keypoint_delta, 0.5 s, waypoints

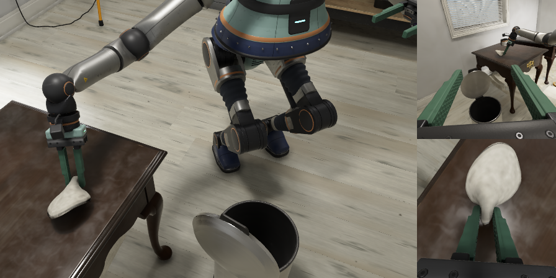R -319 713 550, 5 89 -46, -100 1 -9, 19. L 446 454 828, -86 7 -51, -51 3 86, 80. Camera 1327, 0 72 70, 100 0 0

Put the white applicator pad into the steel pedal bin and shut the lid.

R553407513510498504521499496 L500500500
